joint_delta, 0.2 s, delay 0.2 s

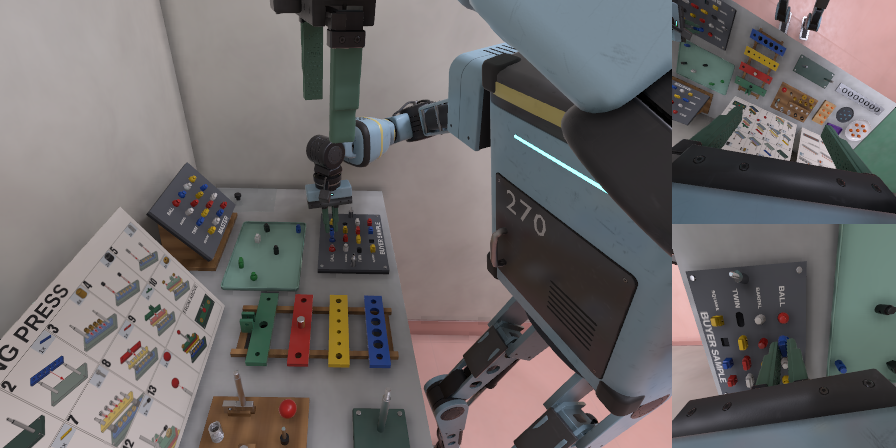R joints 7 65 -1 117 69 -91 120, 318 -427 67, -6 10 -99, 100 -7 -7, 11. L joints 135 4 -73 69 -69 115 -105, 432 -13 523, 0 0 -100, 0 100 0, 110. Torso joints 471. Base. Camera 511 327 632, -21 -78 -58, -97 25 2

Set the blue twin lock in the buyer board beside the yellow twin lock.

R340472590612497514643489 L500499500499499500499500
